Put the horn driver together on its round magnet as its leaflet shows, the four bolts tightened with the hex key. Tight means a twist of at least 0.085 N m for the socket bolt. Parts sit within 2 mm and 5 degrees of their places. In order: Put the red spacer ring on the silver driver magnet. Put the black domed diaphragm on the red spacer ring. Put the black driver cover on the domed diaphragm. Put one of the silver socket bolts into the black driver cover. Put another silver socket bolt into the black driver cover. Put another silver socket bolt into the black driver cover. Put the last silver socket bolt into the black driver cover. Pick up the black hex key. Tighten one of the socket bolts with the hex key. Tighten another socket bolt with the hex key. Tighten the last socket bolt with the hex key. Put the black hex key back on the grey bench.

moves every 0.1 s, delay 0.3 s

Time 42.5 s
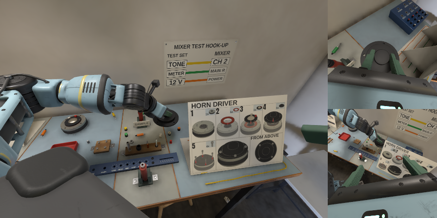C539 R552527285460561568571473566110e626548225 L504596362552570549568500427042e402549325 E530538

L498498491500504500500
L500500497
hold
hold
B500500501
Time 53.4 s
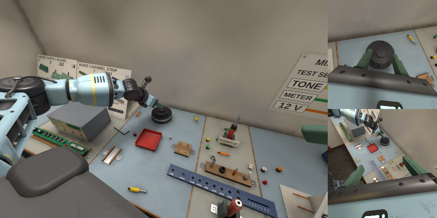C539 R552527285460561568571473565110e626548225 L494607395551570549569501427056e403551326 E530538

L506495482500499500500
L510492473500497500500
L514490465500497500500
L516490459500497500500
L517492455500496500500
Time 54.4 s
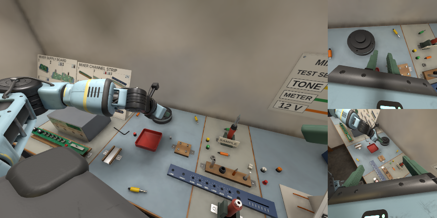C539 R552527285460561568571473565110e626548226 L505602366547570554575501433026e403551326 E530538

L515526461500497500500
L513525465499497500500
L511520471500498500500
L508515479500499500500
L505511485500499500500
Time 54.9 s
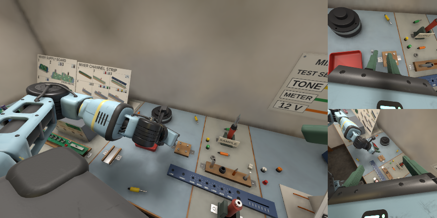C539 R552527285460561568571473565110e626548225 L513613343544569557579500439026e415558331 E530538

L502506492
hold
hold
L502507504
L504514507
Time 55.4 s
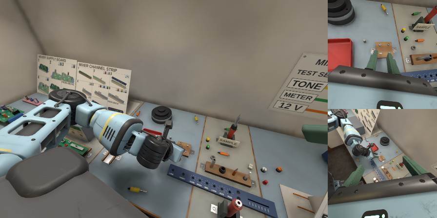C539 R552527285460561568571473565110e626548226 L516619334543569558581500441026e424565332 E530538

L505518508
L505518508
L505516507
L504512506
L503510505
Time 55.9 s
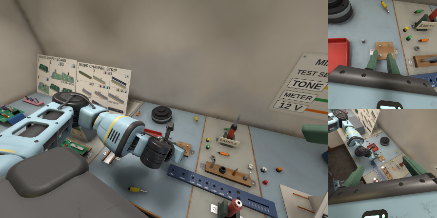C539 R552527285460561568571473565110e626548225 L518625337543569558581500441026e425567332 E530538

L503509504
L502505502
hold
hold
hold
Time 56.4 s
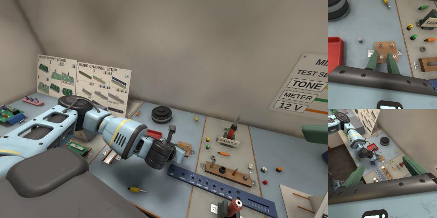C539 R552527285460561568571473565110e626548225 L520632340543569558581500441026e427571332 E530538

L499500501499500500474
hold
hold
hold
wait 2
L500496500
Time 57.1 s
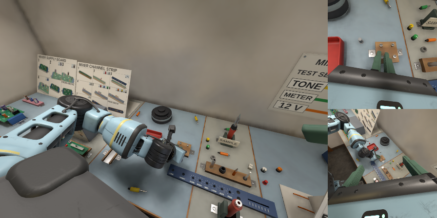C539 R552527285460561568571473565110e626548225 L520632340543570557581500441009e426571332 E530538

L500493500
L500493500
L500493500
L500490500
L500487501
L500481506
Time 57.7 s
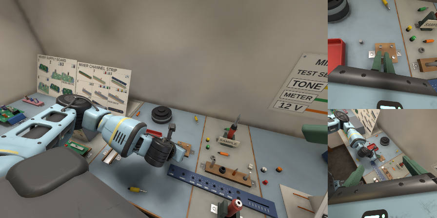C539 R552527285460561568571473565110e626548226 L520630340543570557580500441009e426569332 E530538

L498475514e494481502
L496474528
L493477540
L492481547
L492485550
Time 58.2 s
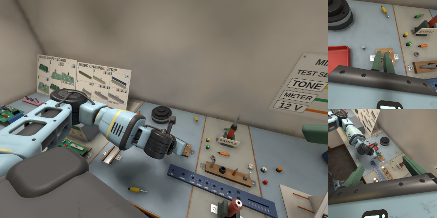C539 R552527285460561568571473565110e626548226 L520620343543570557580500441009e424563333 E530538

L492488552
L492492552501499500500
L492495552
L492499551
L492503546e507496502
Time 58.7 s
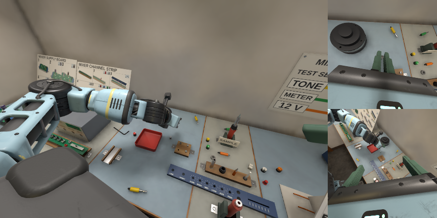C539 R552527285460561568571473565110e626548226 L516611368543570557580500441009e417555332 E530538

L493506539
L495506528
L497506518
L498502510
hold
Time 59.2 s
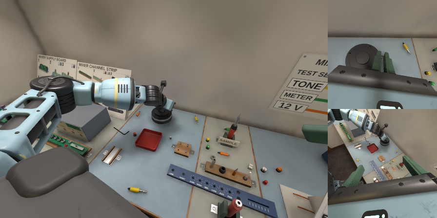C539 R552527285460561568571473565110e626548225 L512611395542569558581500441009e420554333 E530538

hold
hold
L499505508
L498509517
L498512521
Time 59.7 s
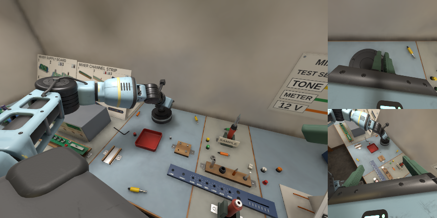C539 R552527285460561568571473565110e626548226 L511612400542569558581500441009e422555333 E530538

L497511519
L498511511
L499510505
L500509501
L500507500
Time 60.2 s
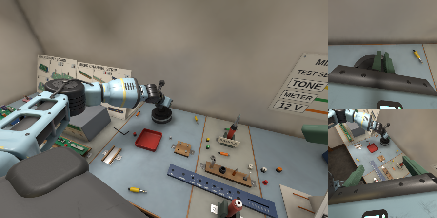C539 R552527285460561568571473565110e626548225 L510617408542570558581500441009e426557334 E530538

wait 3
L500501500
L500499500
hold
L499499500
L499500500
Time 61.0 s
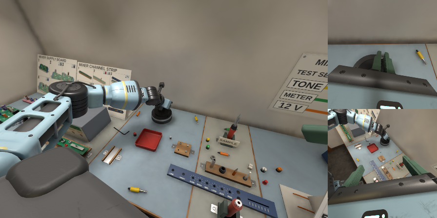C539 R552527285460561568571473565110e626548226 L510621409542569558581500441009e427559334 E530538

L500501500
L500503500
L500503500
hold
hold
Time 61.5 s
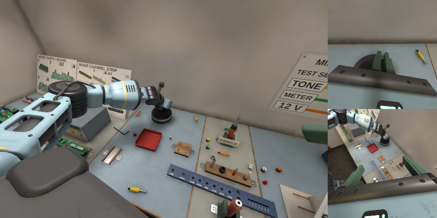C539 R552527285460561568571473565110e626548226 L510621409542569558581500441009e427559334 E530538

hold
L500500501
hold
L501501500
L501501500500500500510
L500500500500500500507
hold
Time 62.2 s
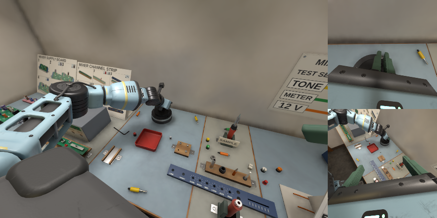C539 R552527285460561568571473565110e626548226 L510621409542569558581500441009e427559334 E530538

hold
L500499500
L500494500
L499487499500500500510
L494485494
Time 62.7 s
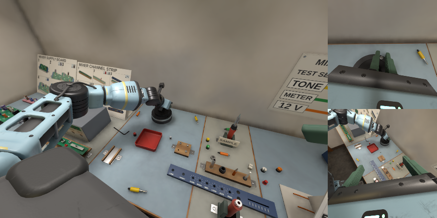C539 R552527285460561568571473565110e626548226 L510622409542569558581500441016e427559334 E530538

L490486490
L490490490
L494493493
L497497496
L499499499
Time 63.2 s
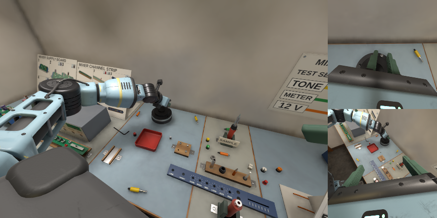C539 R552527285460561568571473565110e626548226 L507615406542569558581500441026e423556333 E530538

hold
hold
L502494492500499500500
L505488482500497500500
L509481473500494500500
L511477466500493500500
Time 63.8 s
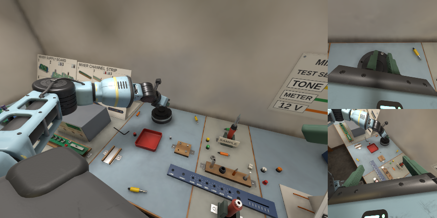C539 R552527285460561568571473565110e626548225 L506614405542569558581500441026e420555332 E530538

L512478459500492500500e500489500
L513484454500491500500e507491502
L515490451500490500500e514496504
L515498449500490500500e521500505
L516502449500490500500
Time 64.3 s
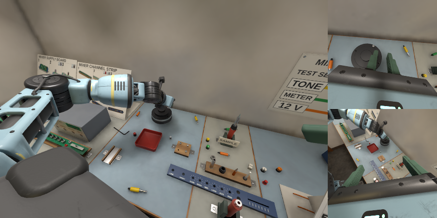C539 R552527285460561568571473565110e626548226 L510604389536569562587500450026e418552332 E530538

L515505450499490500500
L515510450499490500500
L515513451500490500500
L514520452500490501500
L512525457500491501500
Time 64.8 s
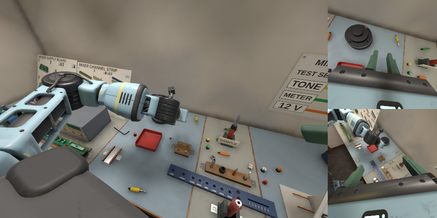C539 R552527285460561568571473565110e626548226 L518602361524569568595500468026e429552335 E530538

L511527463500493500500
L508525469500494500500e533518494
L506520477500496500500
L504513485500497500500
L502507492
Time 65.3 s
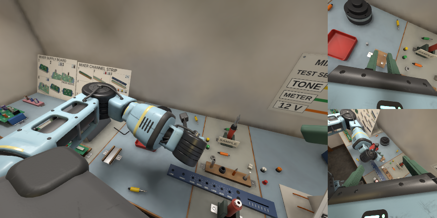C539 R552527285460561568571473565110e626548226 L525613337512569571599500484026e452561334 E530538

hold
hold
L501507505
L501514509
L501519511
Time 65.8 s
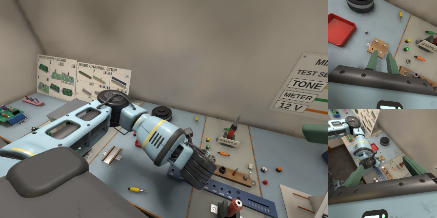C539 R552527285460561568571473565110e626548226 L527619329508569572599500489026e460566332 E530538

L501520512
L500518511
L500514509
L501511507
L501509505
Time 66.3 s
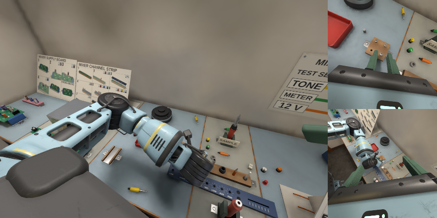C539 R552527285460561568571473565110e626548225 L527627333508569571599500489026e458569332 E530538

L500505503
hold
hold
hold
L500502501
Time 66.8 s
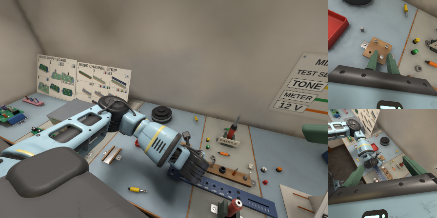C539 R552527285460561568571473565110e626548226 L528632337508569572599500489026e458571332 E530538

L500502501500500501474
hold
hold
hold
hold
hold
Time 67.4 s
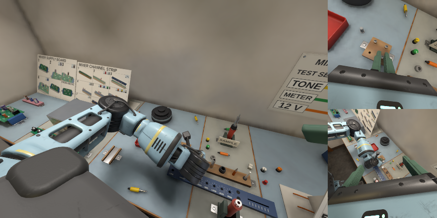C539 R552527285460561568571473565110e626548226 L528632337508569572599500489009e458571332 E530538

L499499501
L499496501
L500493500
L500492500
L500490500
L500487501
L499480504499499500500
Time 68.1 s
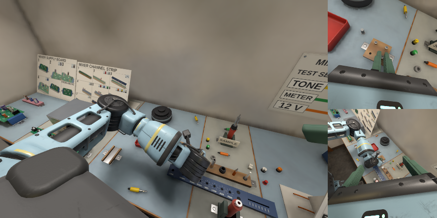C539 R552527285460561568571473565110e626548225 L528630337508570571599500489009e458570332 E530538

L496473509499497500500
L491468520500494500500
L487468530500492500500
L485469538500491500500e483478505
L483472541501490500500
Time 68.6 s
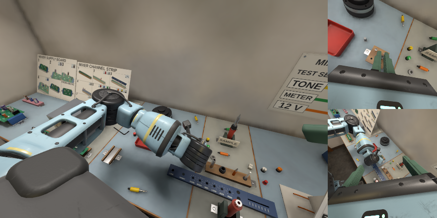C539 R552527285460561568571473565110e626548226 L526619340506570571600500492009e456565333 E530538

L482477544501488500500
L480483546500488500500
L480489547500488500500
L479493548501488500500
L479496548501488500500
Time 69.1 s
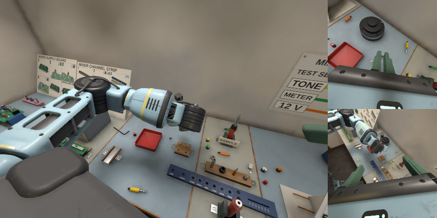C539 R552527285460561568571473565110e626548226 L517604362491570571599500512009e447555335 E530538

L480499548500487500500
L481507546500488500500
L482515543501489500500e510505499
L484520538501490500500
L487520531501492500500
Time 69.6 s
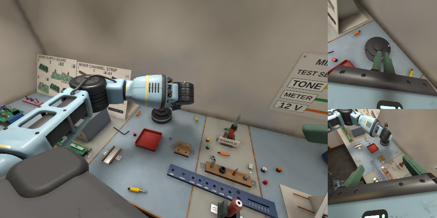C539 R552527285460561568571473565110e626548226 L506602389474570567594501535009e445554335 E530538

L491517522501495500500
L494511515501497500500
L498506507
hold
L501500499500500500500
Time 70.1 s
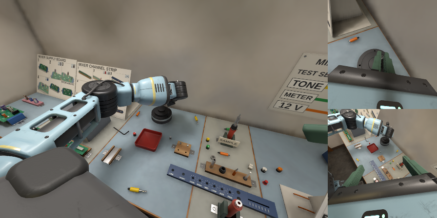C539 R552527285460561568571473565110e626548225 L499611406464569563587500549009e451558334 E530538

L500500499
L499501500
L491505503
L483509505
L479511505
L480512505
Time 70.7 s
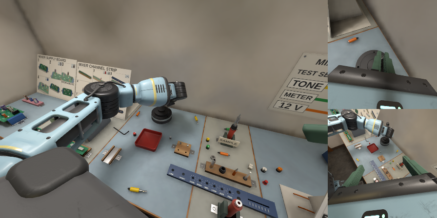C539 R552527285460561568571473565110e626548226 L498613407464569563587500550009e453559334 E530538

L487512504
L495510502
L499508500
L500507499
L500504500
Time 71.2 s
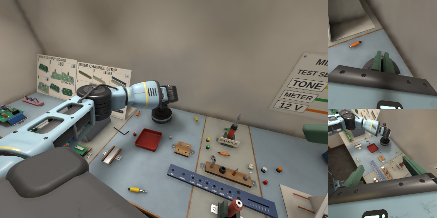C539 R552527285460561568571473565110e626548225 L489618410464569563587500550009e446562335 E530538

hold
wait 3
L500501500
hold
L500501500500500500510
L500500500500500500507
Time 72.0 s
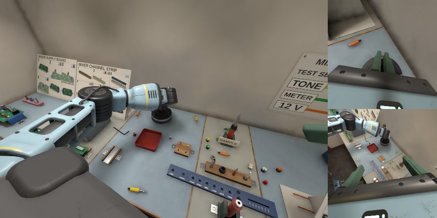C539 R552527285460561568571473565110e626548226 L489621410464569563587500550009e446563334 E530538

hold
hold
L501499500
L501493500
L501487499500500500510
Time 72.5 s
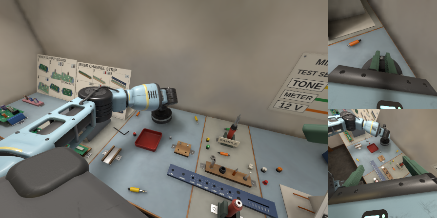C539 R552527285460561568571473565110e626548226 L489621410464569563587500550016e446564334 E530538

L502485493
L505487487
L506490487
L504493491
L502497495e500494500
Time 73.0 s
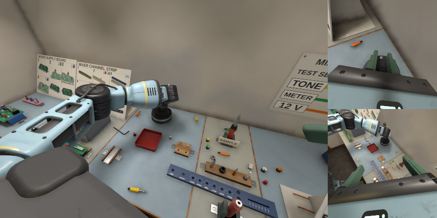C539 R552527285460561568571473565110e626548226 L489617409464569563587500550026e445562335 E530538

Le501495500
L500500500
hold
L500498499
L503494494500503500500
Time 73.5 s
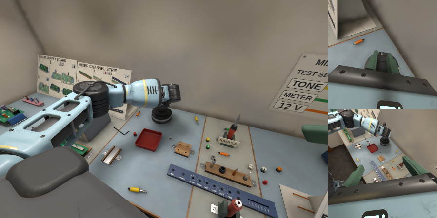C539 R552527285460561568571473565110e626548226 L491614405464569563587500550026e444559335 E530538

L506489488500507500500
L509482480500511500500
L512479474499514500500
L514479471499516500500
L514483469500518500500
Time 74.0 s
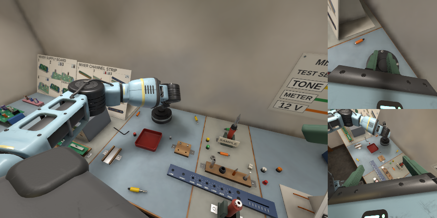C539 R552527285460561568571473565110e626548225 L493611402467569564589500545026e441558335 E530538

L515490467500518500500
L515496467499518500500
L515501467499518500500
L515504467500518500500
L515505466500518500500
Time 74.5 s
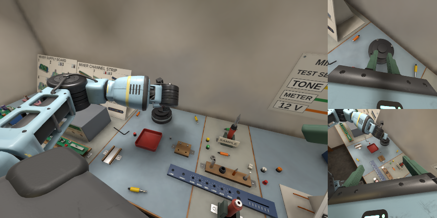C539 R552527285460561568571473565110e626548226 L501601384491569572599500512026e430553335 E530538

L515505466499518500500e493499498
L515508466499518500500e495499499
L516512466500518500500
L515520466500517500500
L514524467500517500500
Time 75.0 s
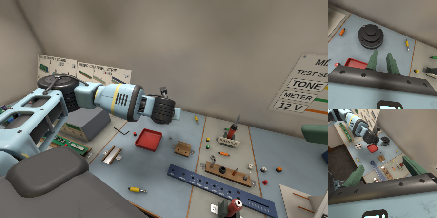C539 R552527285460561568571473565110e626548226 L509603365516569570597500477026e424553334 E530538

L513527469499516500500
L511526473499514500500
L508520480500510500500
L505514487500507500500
L503507493
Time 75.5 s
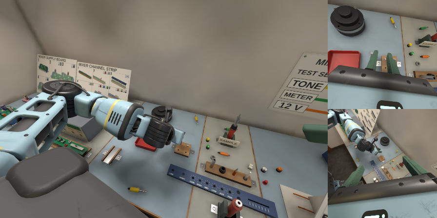C539 R552527285460561568571473565110e626548226 L516613348536570562587500450026e424558333 E530538

L501502498
hold
hold
L503506504
L506512508
L507517509
